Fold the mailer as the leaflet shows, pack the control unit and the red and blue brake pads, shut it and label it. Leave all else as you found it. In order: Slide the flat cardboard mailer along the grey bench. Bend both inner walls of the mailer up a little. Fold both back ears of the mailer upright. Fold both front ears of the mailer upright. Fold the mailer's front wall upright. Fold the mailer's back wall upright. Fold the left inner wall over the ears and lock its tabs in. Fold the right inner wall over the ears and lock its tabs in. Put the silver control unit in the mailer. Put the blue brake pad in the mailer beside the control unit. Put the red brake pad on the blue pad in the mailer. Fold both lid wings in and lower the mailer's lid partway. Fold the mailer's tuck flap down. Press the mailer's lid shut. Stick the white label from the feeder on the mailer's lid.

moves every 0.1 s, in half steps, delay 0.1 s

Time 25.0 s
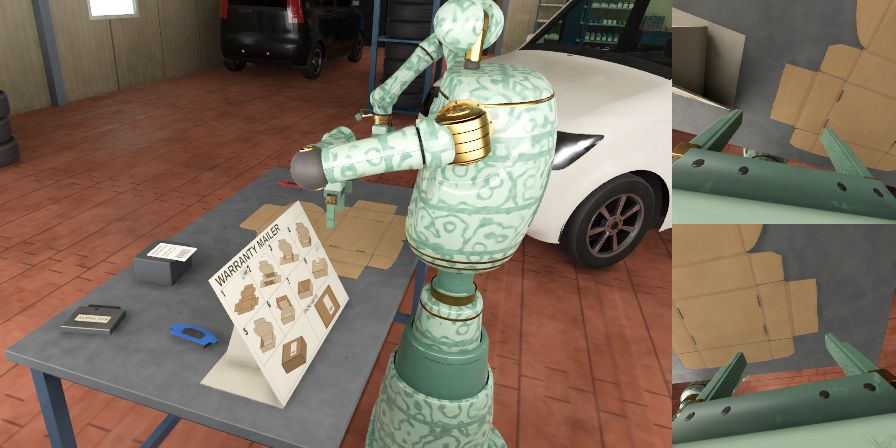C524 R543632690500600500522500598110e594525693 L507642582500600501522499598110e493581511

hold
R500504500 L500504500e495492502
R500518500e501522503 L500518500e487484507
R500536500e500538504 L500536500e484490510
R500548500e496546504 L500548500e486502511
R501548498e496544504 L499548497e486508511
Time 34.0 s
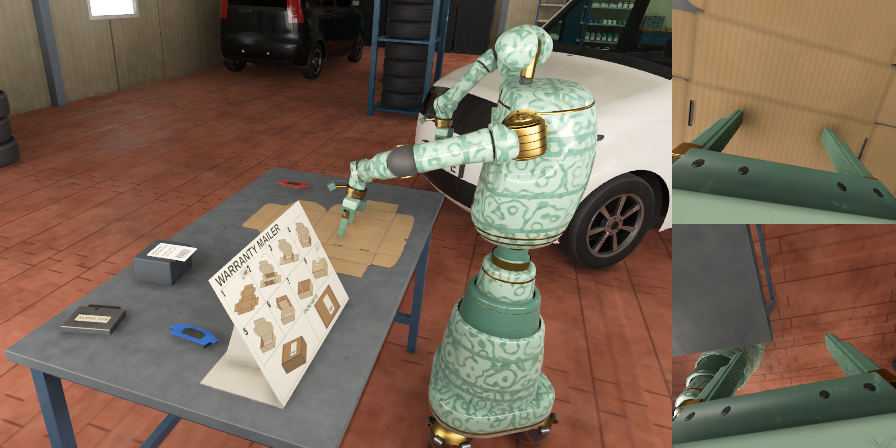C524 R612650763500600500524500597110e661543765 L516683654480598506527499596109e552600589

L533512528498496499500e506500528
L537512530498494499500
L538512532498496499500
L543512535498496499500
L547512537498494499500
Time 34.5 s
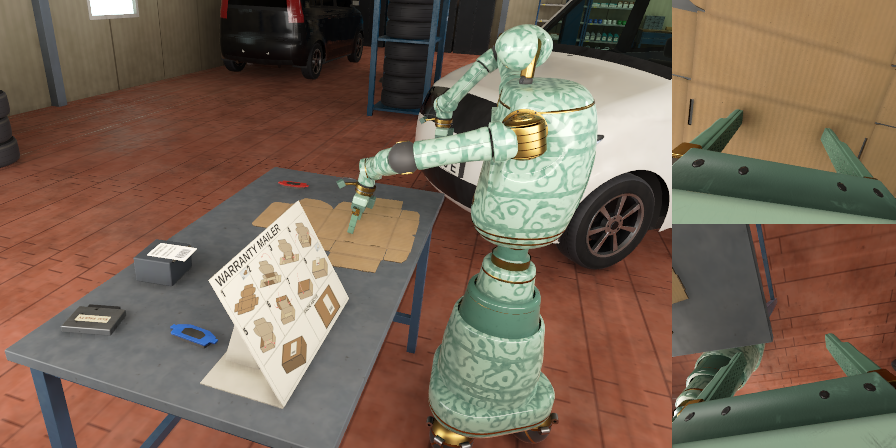C524 R612650763500600500524500597110e661543765 L524683662479598505523499597109e553599595

L547512539498494499500
L539512533498496499500
L528512521498498499500
L516512508
hold
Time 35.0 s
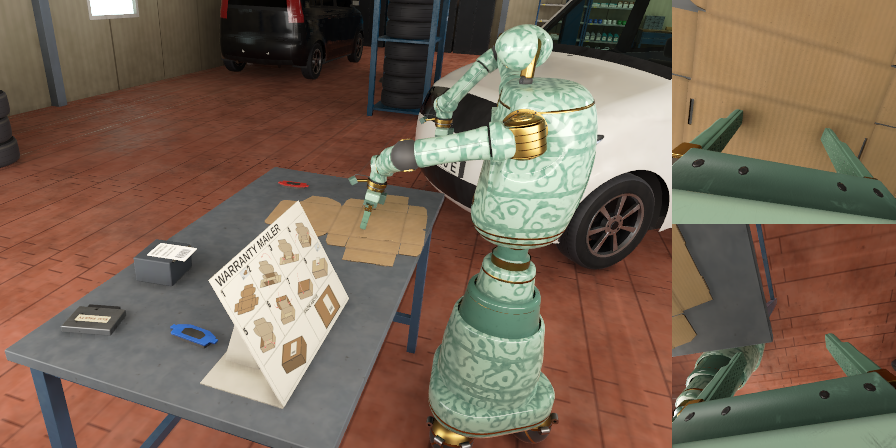C524 R612650763500600500524500597110e661543765 L534683670479598504518499598109e556600603

hold
L506496501
L506476501
L500444500
L501428498
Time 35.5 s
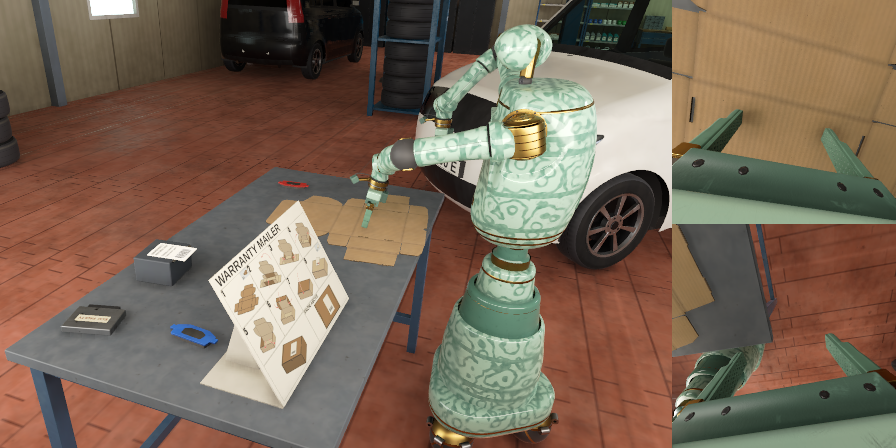C524 R611650763500600500524500597110e661543765 L535681671479598504518500598110e555598603

L501452498
L501484498
hold
hold
hold
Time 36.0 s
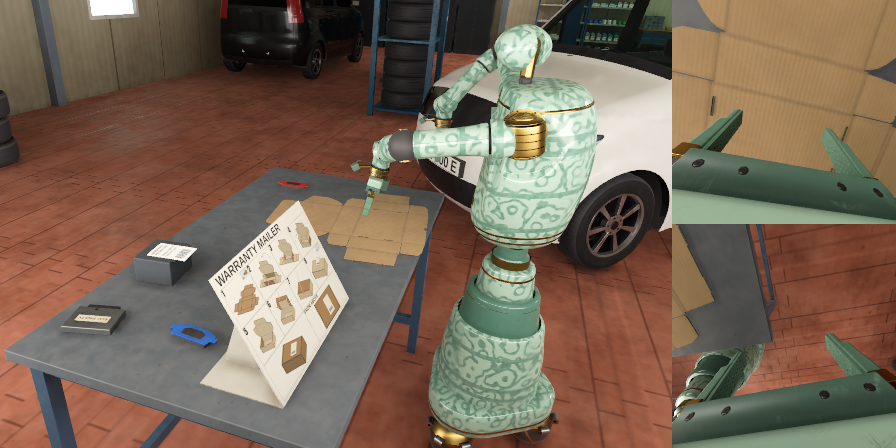C524 R611650763500600500524500597110e661543765 L535671671479598504518500598110e553592601

L502500501e502520496
Le508546488
L500500500e512558486
Le517560488
Le521562493
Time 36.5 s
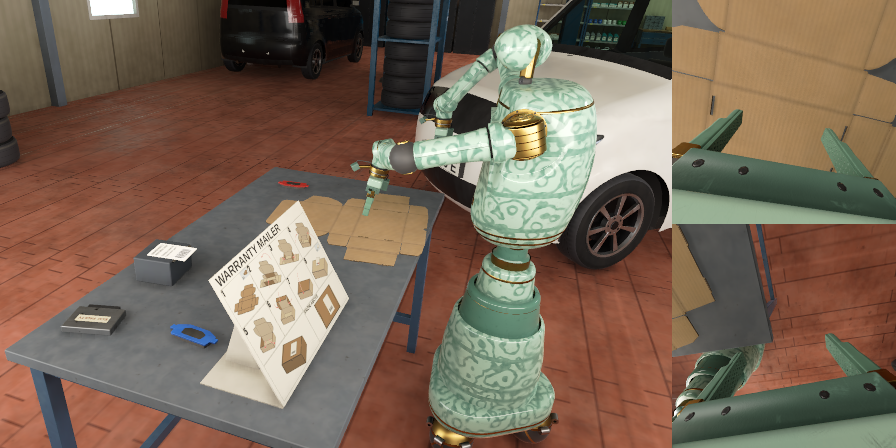C524 R611650763500600500524500597110e661543765 L535671671480598504518500598110e554600599

Le526560497
L502500501e529560501
L502500501e525548504
Le514524503
hold
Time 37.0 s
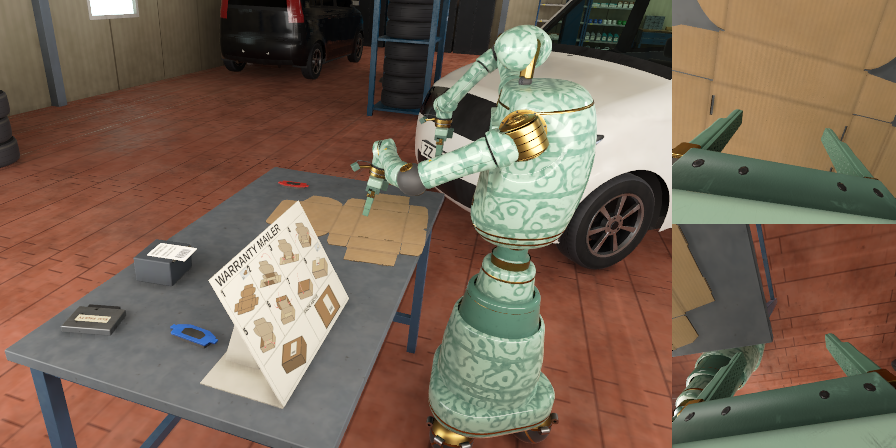C524 R611650763500600500524500597110e661543765 L535671671480598504518500598110e561616598

hold
hold
R499500497
R496504489498498499500e504512506
R492510476495494497500e502534514
R486512462491490496500e504550520
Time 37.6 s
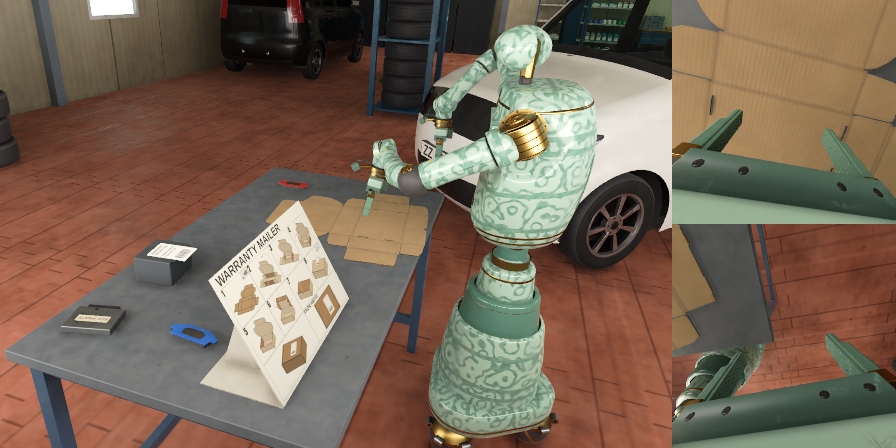C524 R611651762500600499524501597110e661544766 L535671671479598504518500598110e562616598

R480514454489486495500e508564524
R479510453491486496500e514584525
R479506458492488498500e521598521
R481500470495490502500e529606514
R486494488e538610504
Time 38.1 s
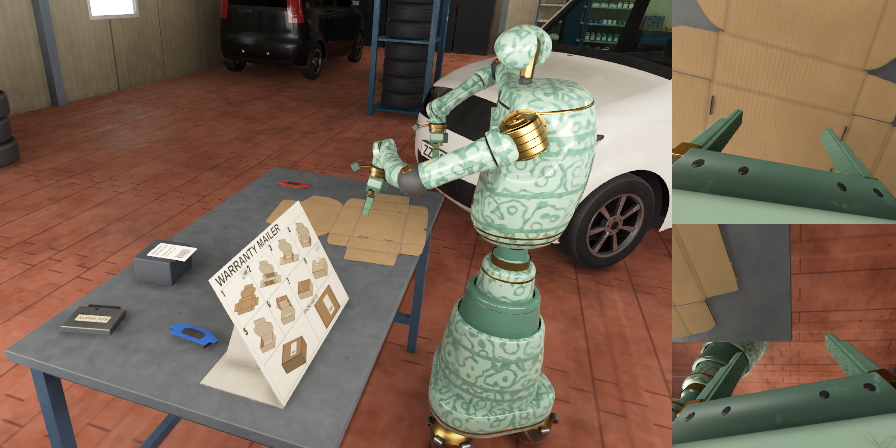C524 R605653751505599491512508599110e664564772 L535671671479598503518500598110e562616598

R493490505501502503500e538610496
R502490523504506504500e543600486
R517492538509510504500e547590477
R527492545510514503500e545576473
R530494544509516500500e538560474
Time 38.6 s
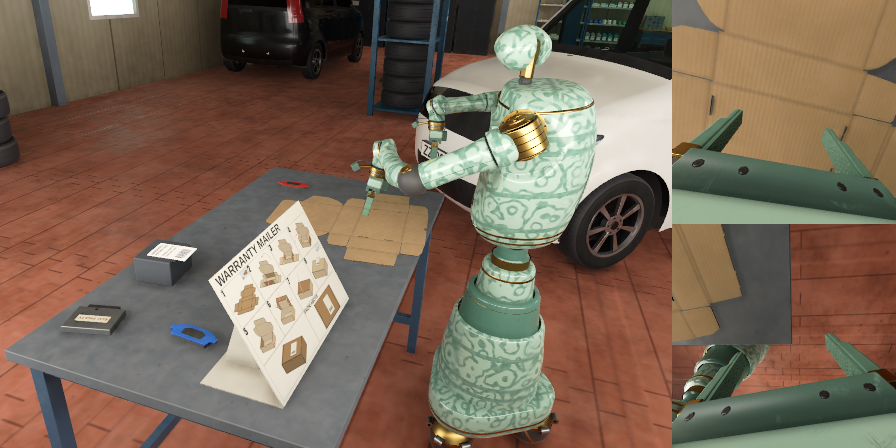C524 R605651754501600493514507599110e676592769 L535671671479598504518500598110e562616598

R529496537509512500500e530542477
R523498525507508499500e520526483
R513498513e508510493
R503500504503502499500
hold
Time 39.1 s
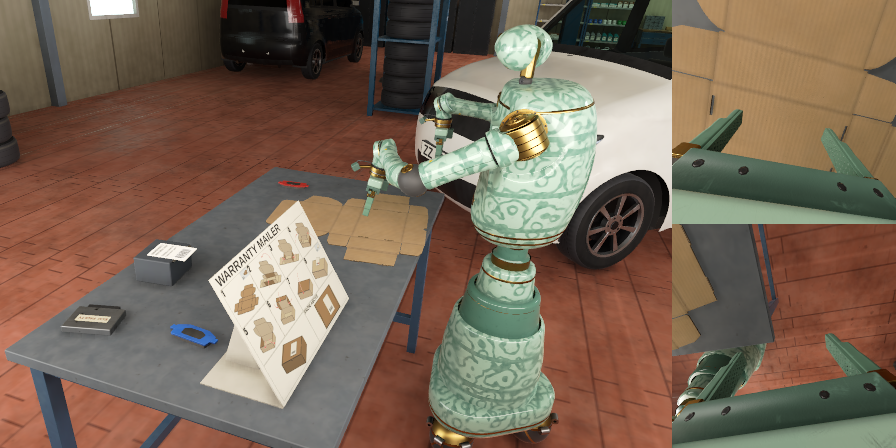C524 R611650763499600499524501597110e683604763 L535671671479598504518500598110e562616598

hold
R501498498
hold
R497500496 L500500496
R474508480498498499500 L501498467499500497500
R445518462e443466530 L501496436499500493500
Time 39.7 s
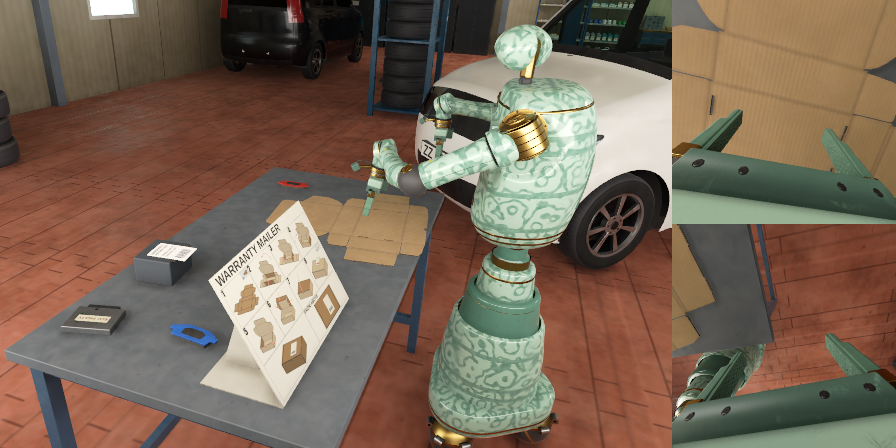C524 R611650763500600500525500597110e683603764 L535671671479598504518500598110e562617598

R436520454e430472528 L500498424500500491500
R441518457e437516509 L501498427502500492500
R444518461498498504500 L503498432499500493500
R436520454496498503500 L502496425500500491500
R427524445497498501500 L501496413500502491500
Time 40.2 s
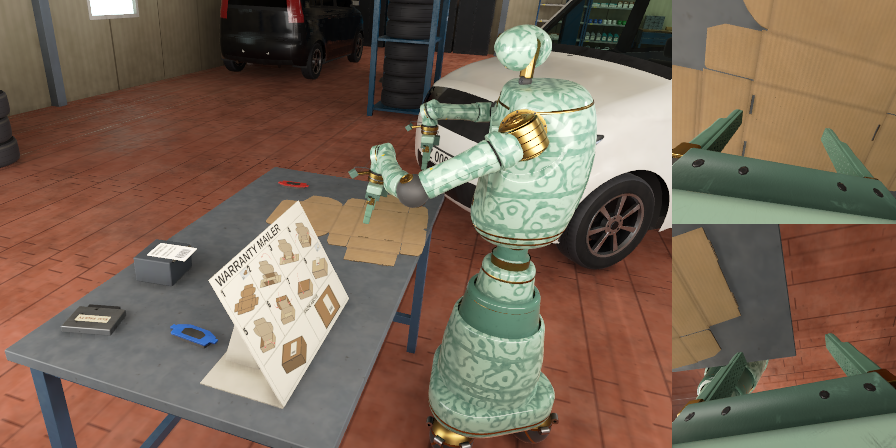C524 R596656752501600499523501597110e666604768 L535670652485599504518499598110e559618579

R420524440499496502500 L500498406498502490500
R420524442 L503498405499500488500
R423526444499498502500e416554453 L504496406499500488500
R423526444499498502500e420548449 L504496408498500490500
R429524449499498502500e430536452 L502496416498500490500
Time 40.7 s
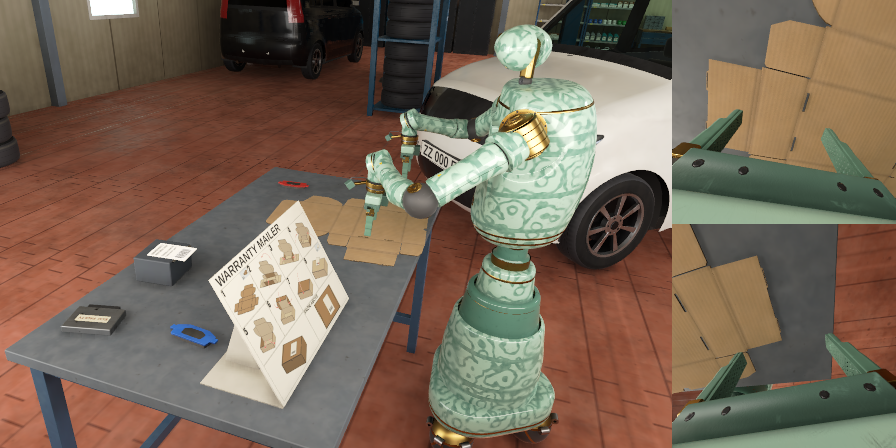C524 R574663737501600497521503598110e642620759 L535669627494600504519497598110e561615556

R439520456499498502500e442526455 L502496425500500491500
R456516467 L503496445499500493500
R472510479 L502498465
R487504491 L500500482
L501500494
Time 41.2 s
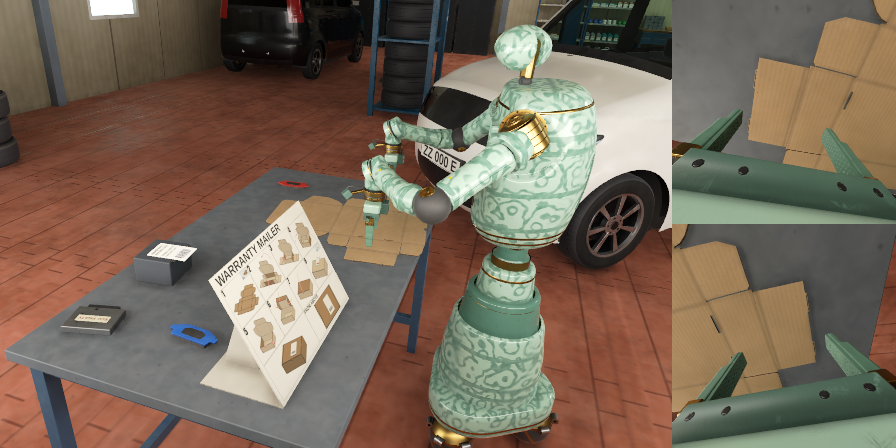C524 R559668726500600497520503598110e627627748 L535668610500600504519496598110e566612542

hold
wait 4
R502500501
hold
hold
R507534499 L503534499501502498500
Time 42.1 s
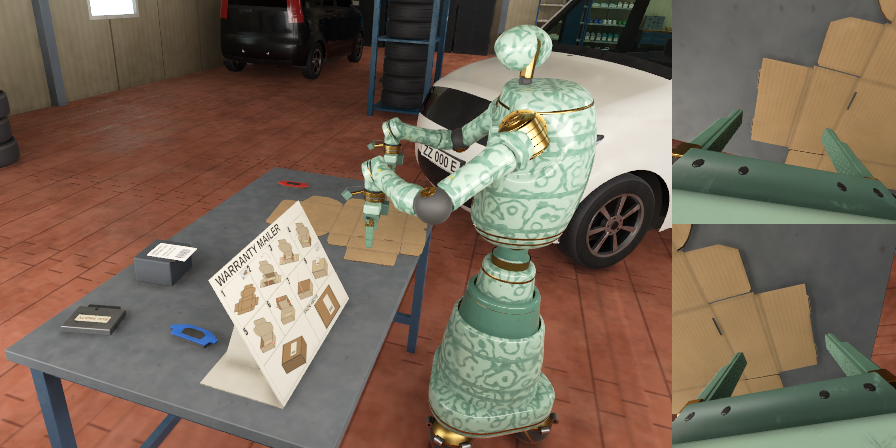C524 R559668726500600497520503598110e627627748 L535668609500600503519497598110e566612542

R513566500499498502500 L505566498
R509564500 L504564497
R503546499 L503546499
R503532499 L502530501
R502520501e506512487 L500520500
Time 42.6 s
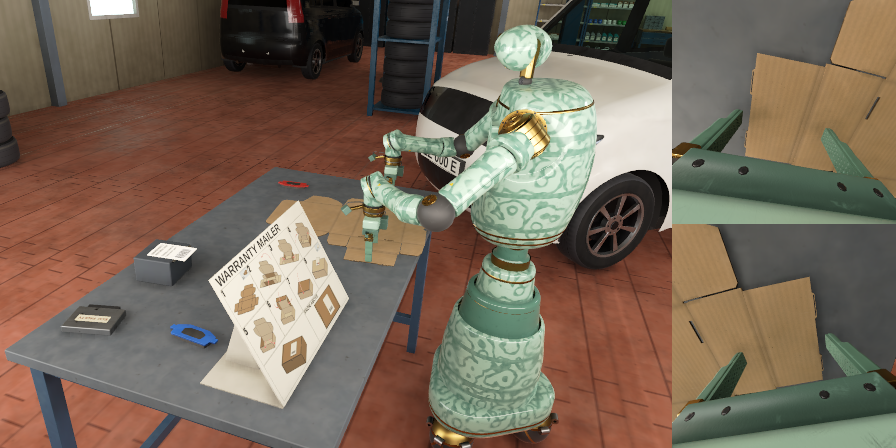C524 R560681726499600496519504598110e631632744 L536681609502600503520496598110e569618544

R500510500 L500510500
hold
hold
R503502490 L503502508
R503500481 L503500517
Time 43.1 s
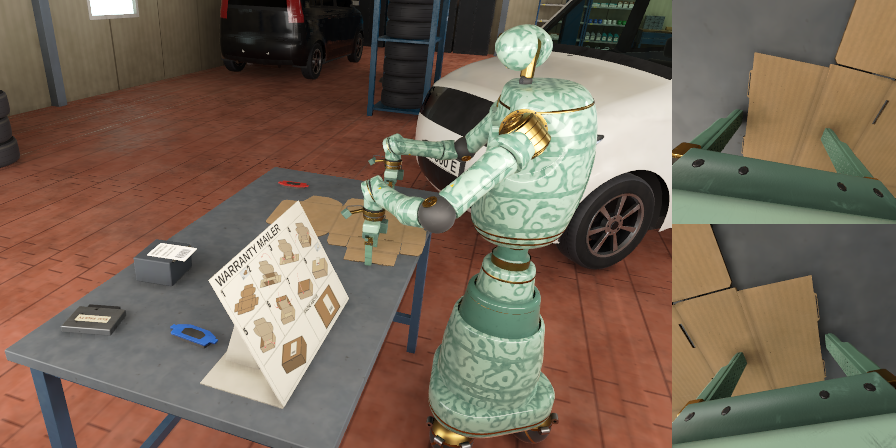C524 R560684726499600497519503598110e632634742 L535684609501600503520497598110e569619544

R503500481 L503500517
R500500487 L503502513
hold
L504500511
R497496487500500500500 L504496511500500500500
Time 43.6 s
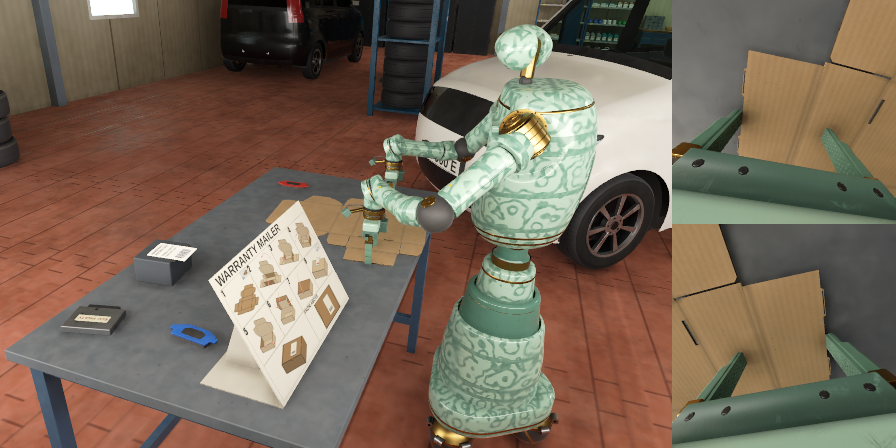C524 R561684724499600498519502598110e631634742 L536684611501600503520497598110e569619546

R498490486503500499500 L505490512497500501500
R498484486508500497500 L504484513490500502500
R497480483513500497500 L505480516486502502500
R496478480517500497500 L505476521485502504500
R496474476517498497500 L506474523485500504500
